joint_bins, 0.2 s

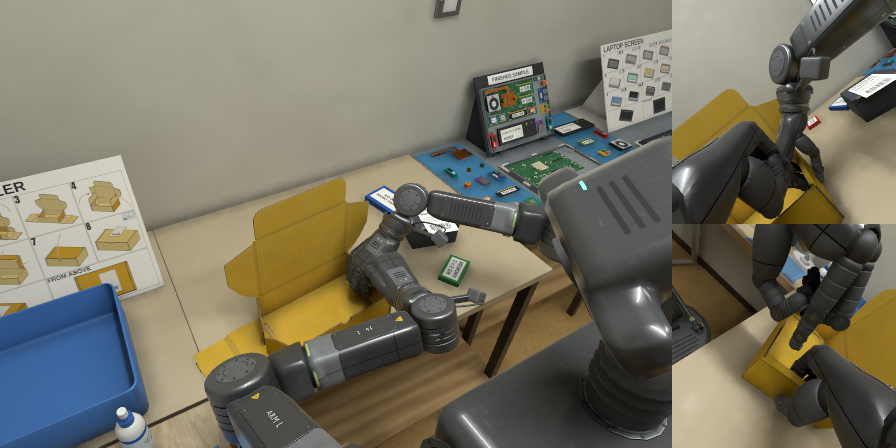R joints 73 31 -74 76 104 -70 -63, 510 -86 809, -1 0 -100, -16 99 0, 4, tips 13 38 123, 16 57 124, 4 58 123, -12 57 121, -27 57 109. L joints 65 10 -87 115 -9 -98 83, 464 -76 891, 54 -7 -84, -83 10 -55, 0, tips 21 -44 80, 17 -47 124, 6 -43 75, -10 -40 66, -22 -38 59. Torso joints 242. Base. Camera -29 321 1566, 66 -38 -65, -48 -88 2

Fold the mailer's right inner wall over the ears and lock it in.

128 128 128 128 128 128 128 2 128 128 128 128 127 128 128 128 128 128 128 128 128 128 128 128 128 128 128 128 128 128 0 128 128 128 128 128 128 128 128 128 128 128 128 128 128 128 128 128 128 128
